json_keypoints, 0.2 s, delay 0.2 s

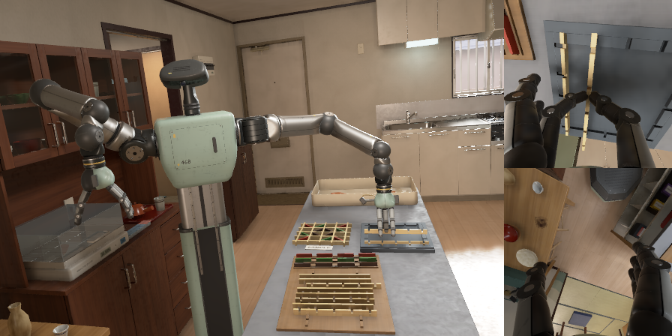R 445 -326 357, 0 0 -100, 0 100 0, 126, tips 0 -75 145, 23 74 147, 0 74 147, -23 74 147. L 277 686 68, 10 -5 -99, -87 48 -11, 0, tips 0 10 144, 23 -78 145, 0 -7 146, -23 -79 145. Base. Camera 1659 -128 687, -96 20 -20, 23 97 -11
{"right": {"points": [444.8, -325.9, 476.8, 444.6, -398.9, 356.8, 444.6, -252.8, 356.8], "thumb": [0.0, -75.3, 145.1], "index": [23.0, 73.6, 146.7], "middle": [0.0, 73.6, 146.7], "ring": [-23.0, 73.6, 146.7]}, "left": {"points": [264.2, 691.5, 187.4, 268.0, 690.4, 67.0, 285.4, 680.7, 69.3], "thumb": [0.0, 10.1, 143.9], "index": [23.0, -77.6, 145.4], "middle": [0.0, -7.1, 145.8], "ring": [-23.0, -78.8, 144.8]}, "base": [0.0, 0.0, 0.000]}

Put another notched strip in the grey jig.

{"right": {"points": [444.8, -326.1, 476.7, 444.8, -399.0, 356.6, 444.7, -252.9, 356.7]}, "left": {"points": [262.3, 692.4, 183.0, 266.5, 692.0, 62.7, 283.8, 682.4, 64.9], "thumb": [0.0, -8.2, 134.2], "index": [23.0, -77.5, 145.5], "middle": [0.0, 21.0, 128.4], "ring": [-23.0, -79.0, 144.8]}}
